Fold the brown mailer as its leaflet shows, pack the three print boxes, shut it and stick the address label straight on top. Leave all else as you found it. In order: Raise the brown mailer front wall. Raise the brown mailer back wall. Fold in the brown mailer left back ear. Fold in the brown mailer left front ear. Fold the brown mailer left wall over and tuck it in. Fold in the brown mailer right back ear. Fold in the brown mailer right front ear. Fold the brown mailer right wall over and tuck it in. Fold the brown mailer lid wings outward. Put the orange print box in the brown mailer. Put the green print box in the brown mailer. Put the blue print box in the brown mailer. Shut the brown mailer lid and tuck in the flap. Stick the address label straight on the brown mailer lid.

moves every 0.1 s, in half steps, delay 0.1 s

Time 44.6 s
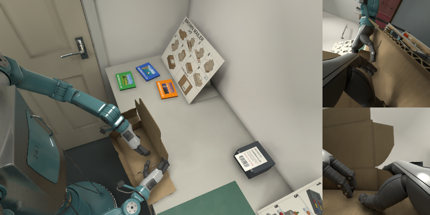C553 R502730349506550586585452522051t531522623i521591625m504585626e422698267 L486730370542589519447507584081t505502624i519405625m504407625e394686418

Lt510495502i502503501
Lt510491502i502505501m500501500
Lt511492502
Le509490513
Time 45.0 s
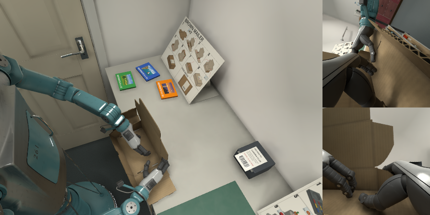C553 R502730349506550586585452522051t531522623i521591625m504585626e422698267 L486730370542589518448507585082t504503623i518405625m504406625e394686418

Li503505501e520476526
Lt511494502i503503501e525470530
Lt511495502m500499500e528468528
Lt511496502i503502501e529468524
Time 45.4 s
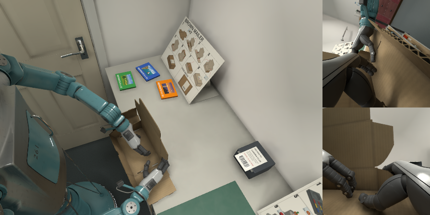C553 R502730349506550586585452522051t531522623i521591625m504585626e422698267 L486730370543589518448507585082t504503623i518405625m504407625e397681423

R498526501495500497500 L506526508t511488503i503508501m500502500e526470517
R499526504495496497500 L513502506t511476502i502516501m500507500
R500526506495494497500 L505468503497488510500t510463499i502525499m500511499
R502526509495492497500 L481430501490472514500t508466497i501522499m500510499
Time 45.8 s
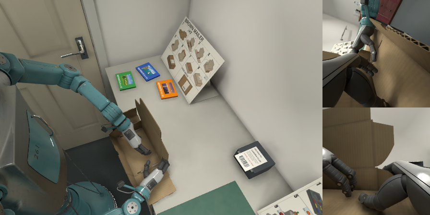C553 R503730349503551586584452525052t532521623i521590625m504585626e424698266 L487728370539590519446506584051t513483625i520420626m504413625e402675428

R499526510495492497500 L459406508484458514500t504478494i500514497m500511498
L450408516477452517500t501519501i501489500m500500501
L460434518478460513500t499529503i501481501m500493501
L480470511488478507500
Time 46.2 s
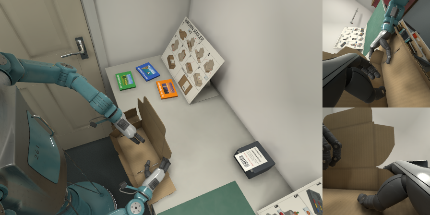C553 R503730350500551586584453528053t533519623i521590625m504585626e426698266 L478711372525595516424509565039t516476624i521424625m504419625e398675430

Lt500512500i500493500m500495500
L504502501
R501502502500500500500 L503502503
L501502502
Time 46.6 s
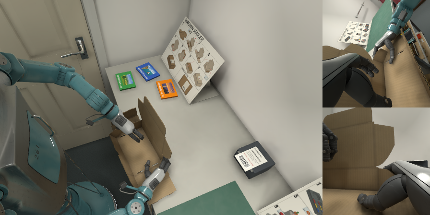C553 R503730350499550586584454528054t531518623i520590625m504585626e427698266 L476709372523596514420510560067t515494625i521412626m504412625e396675431

hold
hold
R498510499
hold
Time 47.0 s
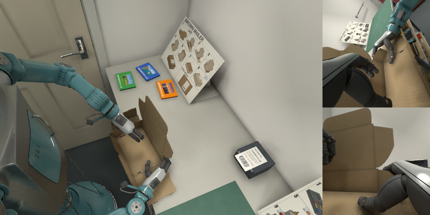C553 R504729350499550587585454527056t529516624i520588625m504585626e427698266 L476709373523596515421510560067t515494625i521412626m504412625e396675431

Le503492505
Le508482515
Le513474520
R496518501495500495500 L495494505495494503500
R491528504494500492500 L489482511488484505500
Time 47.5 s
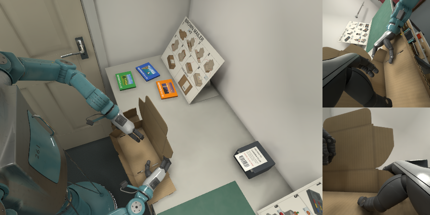C553 R504729350499549587585454527056t529515624i520588625m504585626e427698266 L476709372523596515421510560067t515494625i521412626m504412625e398672433

R488532505 L482474514483478508500
R488530505 L481472516481478507500
L483474518483478508500
R492528506 L483474518483476508500
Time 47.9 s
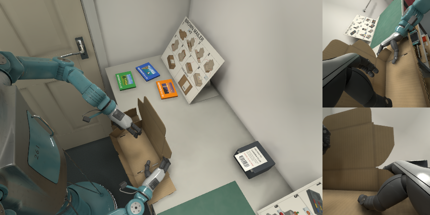C553 R503730350500550587584453527054t531519623i520590625m504585626e426698266 L472704374517598507413512548067t515494625i521412626m504412625e395671436

R492528506495500495500 L483474518483476508500
L481474518481478507500
L472474528476472506500
L459478545467462501500
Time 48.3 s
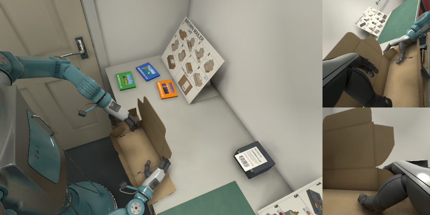C553 R503730350499550587584453528053t531519623i521590625m504585626e426698266 L468698377512599497405512530067t515494625i521412626m504412625e391671438

L446492562462456494500
L437506574462456488500
L433514579461458481500
L436516578464460480500e355414530
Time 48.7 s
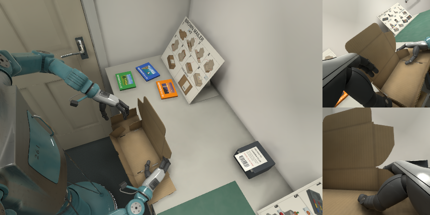C553 R503730350499550587584453528053t532519623i521590625m504585626e426698266 L455695390522594473403521492067t515494625i521412626m504412625e358663446

L443532557468464479500e392430510
L455560527475468479500e411500468
L469582498482468481500
L488586466494466484500
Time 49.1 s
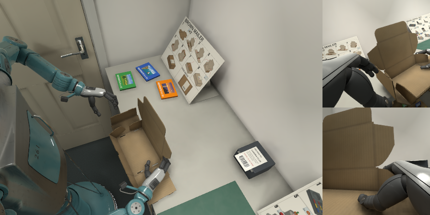C553 R503730350499550587584453528053t532520623i521590625m504585626e426698266 L445704399545581463412531463067t515494625i521412626m504412625e338662440

L508572440509464488500
L522542431524462496500
L527514437530464504500
L527502451529468508500e535564375
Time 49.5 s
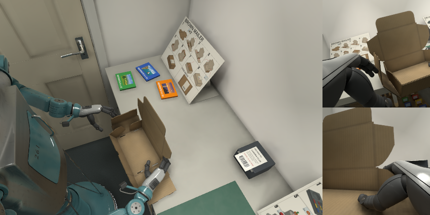C553 R503730350499550587584453528053t532520623i521590625m504585626e426698266 L447716388557580484427541445067t515495625i521412626m504412625e334687406

L524500463527472507500e539544394
L522502473525474507500e540532411
L520500480519478505500e539522438
L513500491
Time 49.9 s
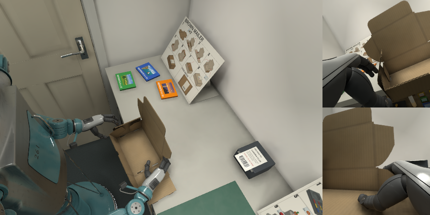C553 R503730350499550587584453528053t532520623i521590625m504585626e426698266 L451715381554583512437549440067t515495625i521412625m504412625e343694387

hold
hold
hold
hold
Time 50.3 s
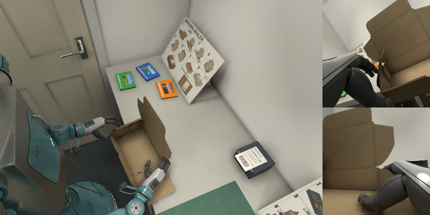C553 R503730350499550587584453528053t532520623i521590625m504585626e426698266 L452715380553583515438550439067t515495625i521412625m504412625e344695386

hold
hold
Li500499500
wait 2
L510502503506498500500t500496500m500504500
L514500502511498497500t500490500m500510500
L516498500514498495500t500488500m500512500e519506499
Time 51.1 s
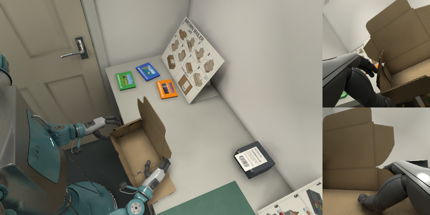C553 R503730350499550587584453528053t532520623i521590625m504585626e426698266 L453715381554582519440553441062t515491625i521412625m504416625e345695385

L516498502514498495500t500489500m500511500e521508506
L518498503514496495500t500497500i500505500m500499500e522506502
L516500502513498497500t501487498i500514500m500501499
L511500497519506497500t501490498i500512500m500499499
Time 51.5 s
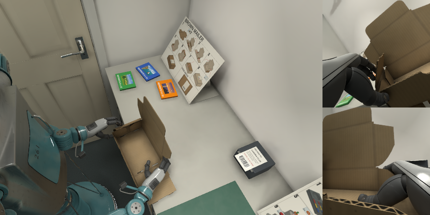C553 R503730350499550587584453528053t532520623i521590625m504585626e426698266 L456714381556578527442560445050t515484625i521415626m504423625e348696386

L504502493525514500500i500509499m500505499
L503502495520522510500t501498500i500504499m500505500
L507504498511526520500t500499500m500505500
L509504498508526525500t500498500i500502500
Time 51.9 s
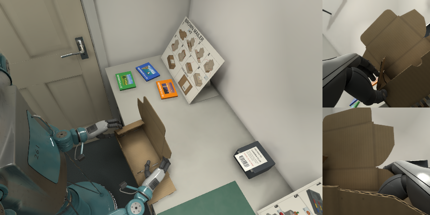C553 R503730350499550587584453528053t532520623i521590625m504585626e426698267 L457715380555577531432563463035t515476624i520424625m504428624e349696391

L509504496506524524500t500497500i501502500m500502500
L507504498504516516500
hold
Li500502500
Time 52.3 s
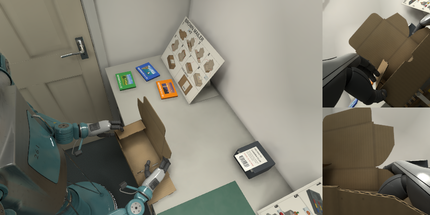C553 R503730350499550587584453528053t532520623i521590625m504585626e426698267 L458715379550582528422556474033t515475624i521424625m504430624e350696395

hold
L504504501499502502500
L506506500502506515500
L511506499507510527500t501500500i500501500
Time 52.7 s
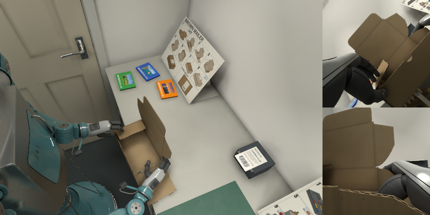C553 R503730350499550587584453528053t532520623i521590625m504585626e426698267 L458715379549583528420555475032t515475624i521424625m504430624e350696395

L513508497510512534500t501502500
L511510497511514536500t501500500m500501501
L512512495511514536500
L510514494511514536500i500501500
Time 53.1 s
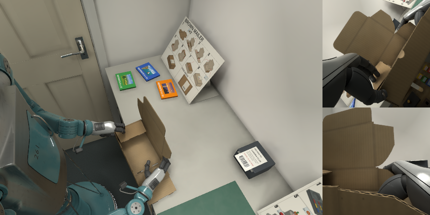C553 R503730350499550587584453528053t532520623i521590625m504585626e426698267 L459716378531590531408537486033t515476624i521425625m504431624e358697396

L509514496511514536500t500499500
L507516496514512535500i501500500e558502501
L507516498515512535500t500500501e564498509
L507516498515512535500e567494514
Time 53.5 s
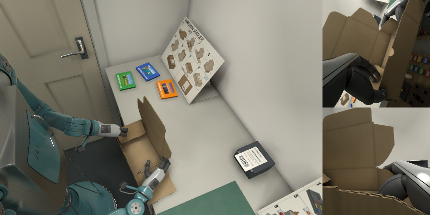C553 R503730350499550587584453528053t532520623i521590625m504585626e426698267 L459718377512592538401514497032t515476624i521426625m504431625e369698396

L506514500514512533500t500501500e561492504
L502514501513512530500e544494499
L485516502503522511500e485498519
L468514504494536490500t500501500m501496500e431496550
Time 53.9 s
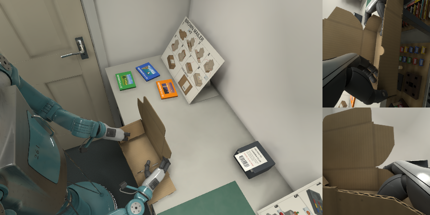C553 R503730350499550587584453528053t532520623i521590625m504585626e426698267 L459720376499589546401494511034t515477624i521425625m504431625e380697398

L470510511489546487500t500502500i500502500m501496500
L485508519488550493500
L497506518490540497500
L501504513494520498500
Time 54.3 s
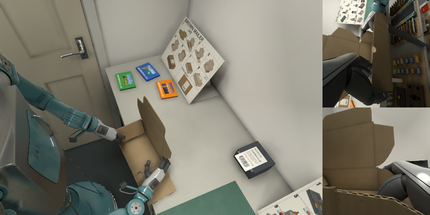C553 R503730350499550587584453528053t532520623i521590625m504585626e426698267 L455721377518591537408502540037t515478624i521427625m505426625e370694411

hold
Li500502500m499501501
R501502502500500500500 L501502502500500500500
hold
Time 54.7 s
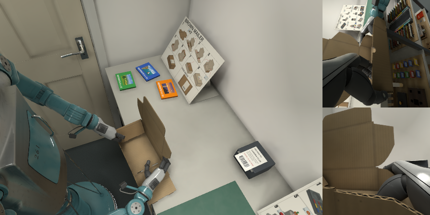C553 R503730350499550587584453528053t531520623i521590625m504585626e426698267 L455721378521592535411503545037t515479624i521426625m504427625e368692416

Li499502500
hold
hold
R494522500495500495500 L502502509498510499500m500502500
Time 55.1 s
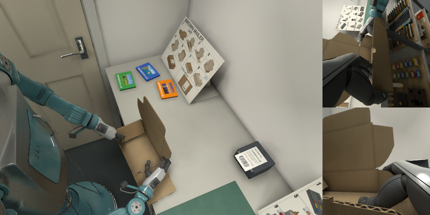C553 R503729350498549587585454527055t528516624i520588625m504585626e427698266 L456721378521591535411503545036t515479624i520428625m504426626e368692416

R491532502494502492500 L503504513496522499500
R491532504 L504504518496528499500
R491530504493500494500 L506506518496530501500i501501501
L506506518496530501500
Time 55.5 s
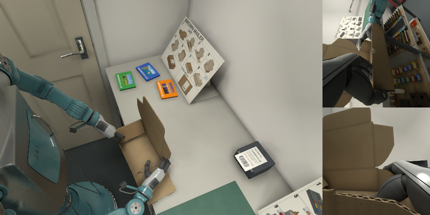C553 R503730350500550587584453528053t531519623i521590625m504585626e426698267 L456721379528592528421505561036t515479624i520427626m504427626e368686425

L507508520496530501500i501502500
L522508527498538501500
L542508536500546500500m500501499
L563504542498540499500
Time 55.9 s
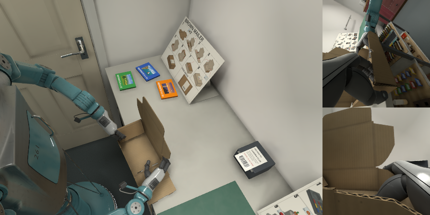C553 R503730350500550587584453528053t531520623i521590625m504585626e426698267 L461722383534593517441506580036t515479624i522427626m504428625e373677436

L576500541498528499500i500502499
L583498539500516500500m500499500
L580498534
L553500520
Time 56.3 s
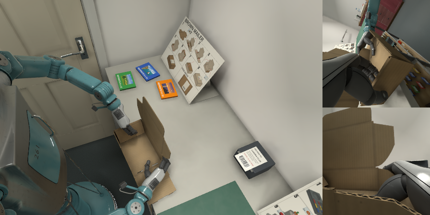C553 R503730350499550587584453528053t531520623i521590625m504585626e426698267 L474722390536593512452507588036t515479624i522428625m504428625e384672439

Li499502500
hold
hold
L507506498507500498500t500498500i500501500m500502500
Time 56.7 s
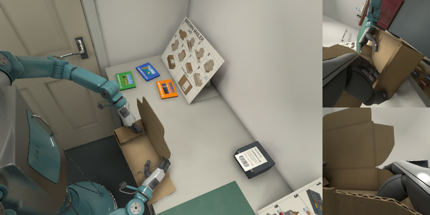C553 R503730350499550586584453528053t532520623i521590625m504585626e426698267 L479722391536593512452507588036t515479624i521428625m504428625e388671438

L508508492516500496500t500496500i500499500m500504500
L504510493516500494500t500501500
L502510499512500495500m500504500
L499510504509500496500t500499500m500504500
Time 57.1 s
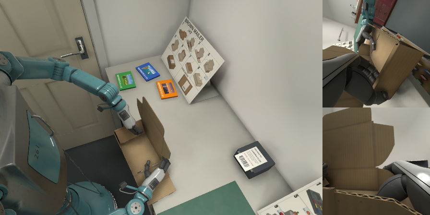C553 R503730350499550587584453528053t532520623i521590625m504585626e426698267 L479722390539590521452501588036t515480624i521427625m504431625e389672437

L498508506509500496500t500499500m500504500
L498508506509500496500t500493499i500503500m500501500
L498508506510500494500
L498508506510500494500
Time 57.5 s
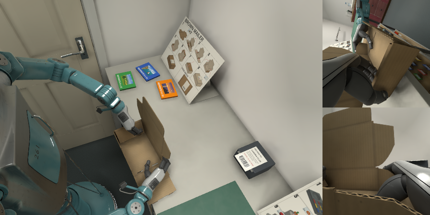C553 R503730350499550587584453528053t532520623i521590625m504585626e426698267 L479723391542587527452496588032t515477624i521428625m504433625e388674436

L500508506509500496500t500495499i500505499m500503499
L500508506509500496500t501495500i500506499m500504499
L500506506509502496500t501496500
L500506506509502496500t501495499i500506499m500503499
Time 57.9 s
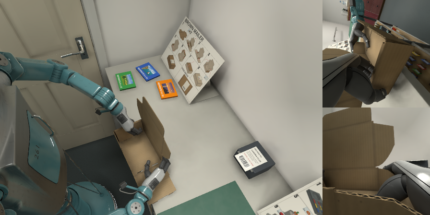C553 R503730350499550587584453528053t531520623i521590625m504585626e426698267 L478724392545583533453491588024t515473624i521431625m504435625e387675435

L500506508510500494500t501494499i500507499m500504499
L500506508510500494500t501494499i499507499m500504499
L500506508508500494500t500494499i499507499m500504499
L497506510497500487500t500493499i499509498m501505499
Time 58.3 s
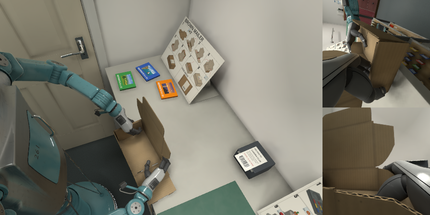C553 R503730350499550587584453528053t532520623i521590625m504585626e426698267 L478725393548579537453488587020t516469623i521433625m504437625e386676435

L497504512487500480500t501492498i500510498m501506499
L496502514480500474500t501491497i500511497m501507498
L496500514480498474500t502491497
L499500510488498484500t502490497i499513496m500510496
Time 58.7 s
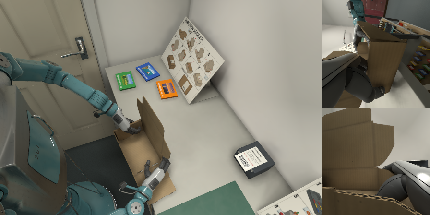C553 R503730350499550587584453528053t532520623i521590625m504585626e426698267 L478725393560574530452503588017t515467623i521433625m505437626e379677436

L502498509t503489497
L502498507501500498500i499513496m500511496
Lt503488497i499514496
Lt503487496m500511495
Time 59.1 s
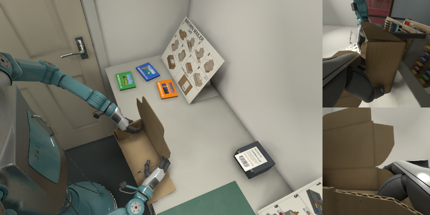C553 R503730350499550587584453528053t532520623i521590625m504585626e426698267 L477725394564572528453508588016t515467623i521435625m505437626e375677436

Lt503485496i499515496
hold
Lt504484495i499516495m500512495
Lt504483494i499516494
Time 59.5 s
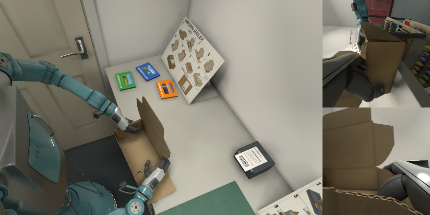C553 R503730350499550587584453528053t532520623i521590625m504585626e426698267 L477725394564572528453508588015t515466623i521435625m504438626e375677436

Lt504482493i499517493m500512494
Lt504481492m501513494
hold
Lt504479492i499518493
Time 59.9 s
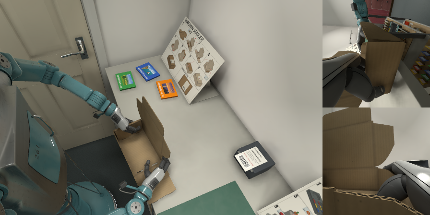C553 R503730350499550587584453528053t532520623i521590625m504585626e426698267 L477725394564572528453508588014t515466623i521436625m505438626e375677436

hold
Lt504478491i499519493m500514493
Lt505477490i499520492
L502500507501498498500t504479492i499518494m500512495
L503506503507498489500t503487496i500512496m500509496
L502512499515498481500t503494499i500507498m500506498
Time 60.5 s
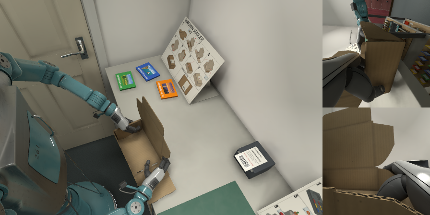C553 R503730350499550587584453528053t532520623i521590625m504585626e426698267 L477725394564572528452508588012t515465622i520438624m504439625e375677436

L502518499520498478500t503497500i500504499m500504498
L503524497520498478500t503499500i500502500m500503499
L503528497520498478500t503499500i500499500m500502499
L502530499520498480500t502499499
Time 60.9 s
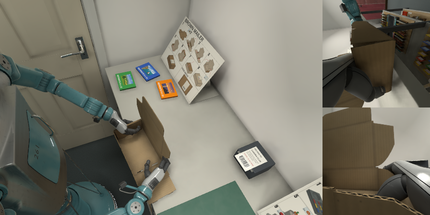C553 R503730350500550586584453528052t532520623i521590625m504585626e426698267 L478725393574555538452504588014t516469624i521439624m504441624e368686426

L500534500516498486500t499498499i500498500m500499500
Lt498498500
Lt500498500m500498501
Li500499501
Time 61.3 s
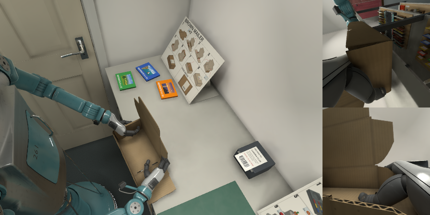C553 R502730350500550587584453528050t533522623i521589625m504585626e426698267 L477726393576551541452501588017t514471624i521437624m504441624e367687424

Lt501499500
hold
Lt501497500i500501500m500501500
hold
hold
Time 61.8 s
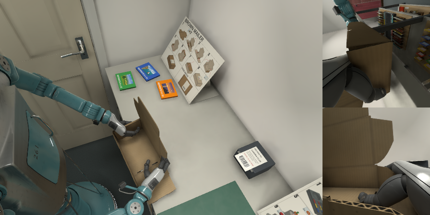C553 R502730350499550587584453528049t533522623i521588625m504585626e426698267 L477726392575552541452500588017t514471624i521437625m504440625e367686425

Lm500501500
hold
Lt502489497i500506498m500503499
Lt503478492i500513495m500507497
Lt504468486i499519492m501510495
L507528504i499517493
L507522506503500490500t504468486i499517493m501510495
L506512508492500498500i500517493
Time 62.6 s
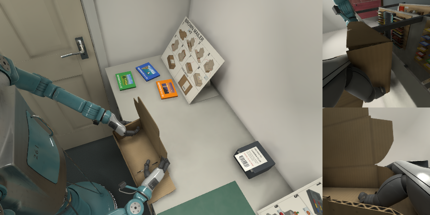C553 R502730350499550587584453528049t533522623i521588625m504585626e426698267 L477726393575552541452500588012t514469624i520440624m505442624e367687424

L505500512485500502500
L503490511482502504500
L501484511487502501500
L503486505
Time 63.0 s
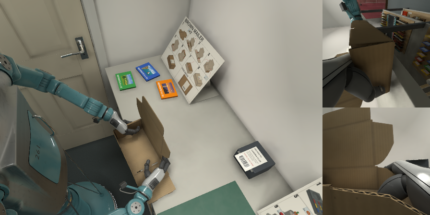C553 R503731350499550587584454528050t534521623i520588625m504585626e426698267 L477726394570562535451506587009t515466623i521442624m505442624e370682431

Lt504473488m500511495
hold
hold
L502498501511504505500t503479492i499510496m499507497
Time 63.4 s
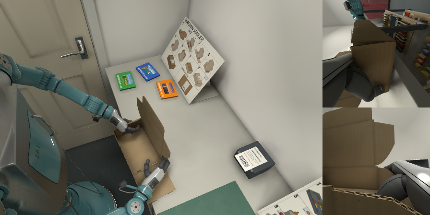C553 R503731351499550587584454528051t535521623i520588625m504585626e426698267 L477725394570562535451507587008t515465623i521443623m505442624e370682431

L501502502530504520500t503484495i499507498m499506498
L503508503532502519500t502488496i499505498m499504498
L504516501520502503500t501493498i500504499
L501522502511502490500t500494498i500503499m500503499
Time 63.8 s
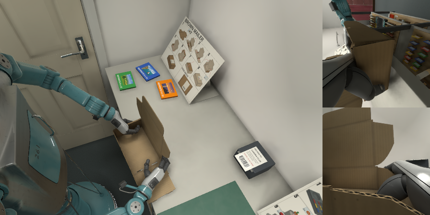C553 R503731351499550586584453528051t534521623i520588625m504585626e426698267 L477727395565561545453486587007t516465623i521442624m504444623e375682431

L498526501507502488500t499497499i500501500m500501500
L497528503t500496499
L497528505503502497500t500494498
L498528506m500500501
